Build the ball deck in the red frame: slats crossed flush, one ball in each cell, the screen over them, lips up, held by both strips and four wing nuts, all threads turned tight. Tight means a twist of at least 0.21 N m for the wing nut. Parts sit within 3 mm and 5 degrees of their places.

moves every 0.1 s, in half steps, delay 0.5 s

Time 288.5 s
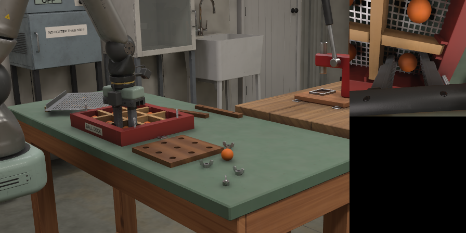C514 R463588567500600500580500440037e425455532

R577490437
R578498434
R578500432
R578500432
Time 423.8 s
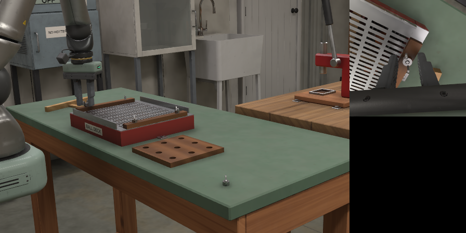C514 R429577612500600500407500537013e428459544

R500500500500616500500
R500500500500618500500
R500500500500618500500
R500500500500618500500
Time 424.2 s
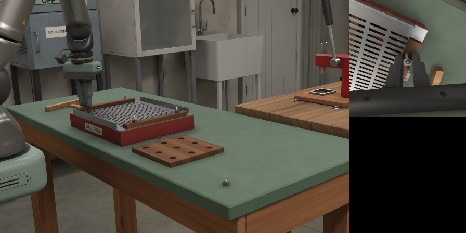C514 R429577612500600500417500556013e426458545

R500500500500618500500
R500500498500618500500
R500500498498618500500
R500500498498618500500
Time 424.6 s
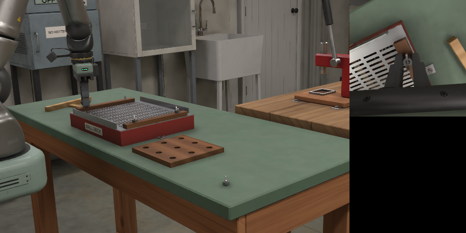C514 R429578612500600500503500600013e419456547

R500500498498618500500
R500500498498618500500
R500500498500618500500
R500500498500616500500
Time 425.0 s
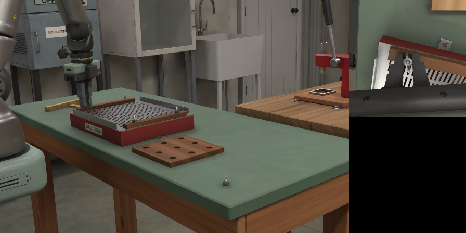C514 R429578612500600500572500569013e414455549

R498500498498616500500
R498500498498618500500
R498500498500618500500
R498500498500618500500
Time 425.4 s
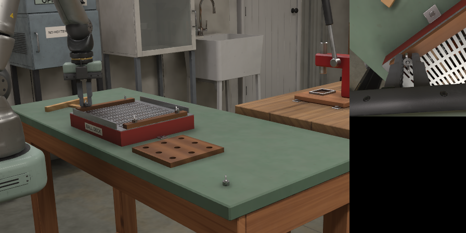C514 R429578612500600501597500475013e410455551

R498500498500618500500
R498500498500618500500
R498500498500618500500
R498500498500618500500
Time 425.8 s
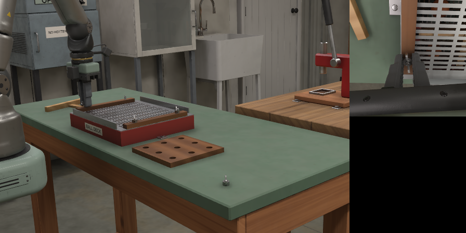C514 R429578612500600500551500414013e406455553

R498500498500618502500
R498500500500618500500
R498500500500616500500
R498500500500616500500
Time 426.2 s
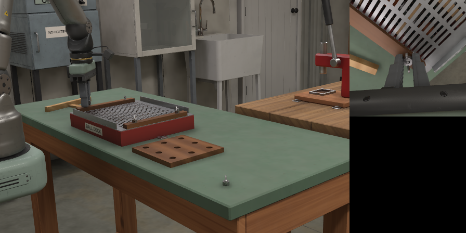C514 R429578612501600500465500406013e402455554

R498500500500618500500
R498500500500600500500
R498500500500554500500
hold
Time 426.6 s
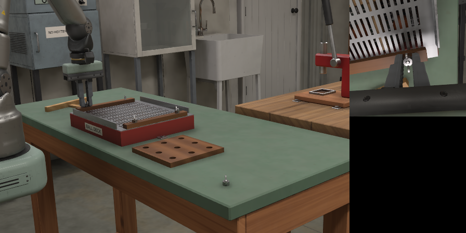C514 R429578612500600500405500469013e399455556

hold
R500500500500500500525
hold
hold
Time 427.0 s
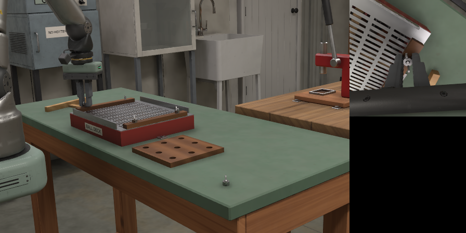C514 R429578612500600500407500536013e396455557

R500500500
R500500500500496500500
R500500500500458500500
R500500500500412500500
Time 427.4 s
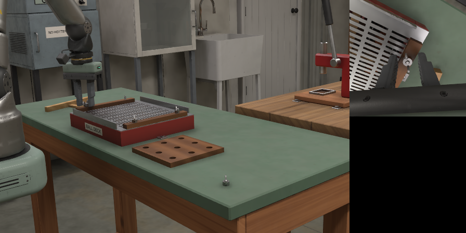C514 R429578612500600500407500537038e395455557

R500500500500388500500
R500500500500382500500
R500500500500382500500
R500500500500382500500
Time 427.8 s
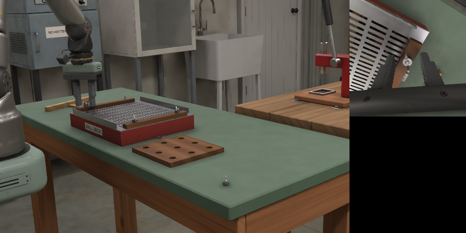C514 R429578612500600500403500524038e396455557

R500500500500382502500
R500500500500382502500
R500500500500382500500
R500500500500382500500
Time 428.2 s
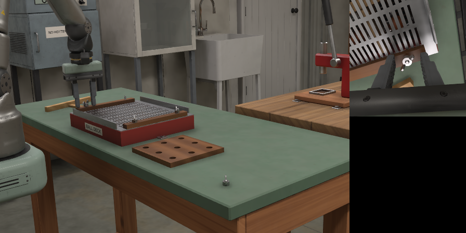C514 R429578612500600500419500442038e400455555

R500500500500382500500
R500500500500384500500
R500498500500382500500
R500500500500382500500
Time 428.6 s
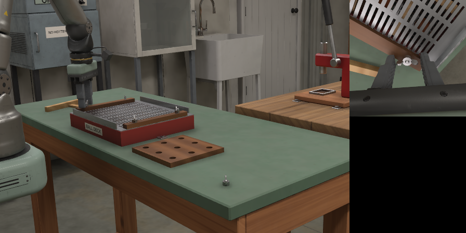C514 R429578612500600500507500400038e404455553

R500500500500382500500
R500500500500382500500
R500500500500382500500
R500500500500382500500
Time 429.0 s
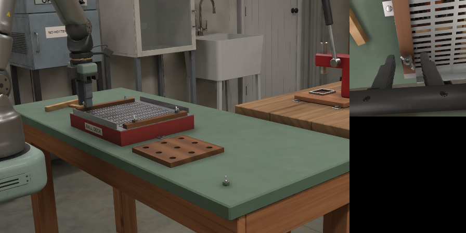C514 R429578612500600500575500434038e407455552

R500500500500384500500
R500500500500382500500
R500500500500382500500
R500500500500382500500
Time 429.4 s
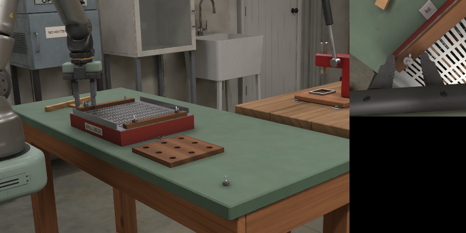C514 R429578612500600500598500518038e411455550

R500500500500382500500
R500500500500384500500
R500500500500384500500
R500500500500382500500
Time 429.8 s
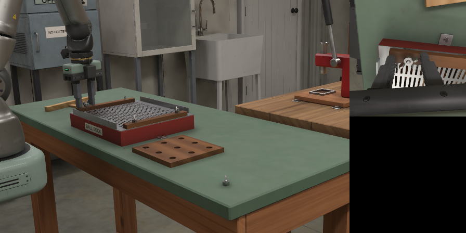C514 R429578612500600500537500593038e416456549

R500500500500382500500
R500500500500386502500
R500500500500424502500
R502500500500470500500
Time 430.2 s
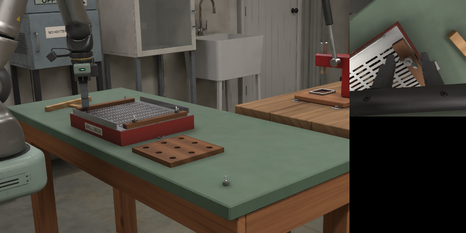C514 R429578612500600500461500592038e421457547

hold
hold
R500500500500500500462
hold
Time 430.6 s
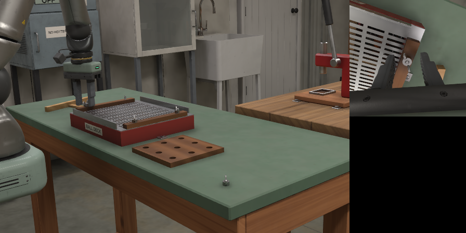C514 R429577612500600500407500537038e428459544

hold
hold
R500500500500504500500
R498500500500542500500
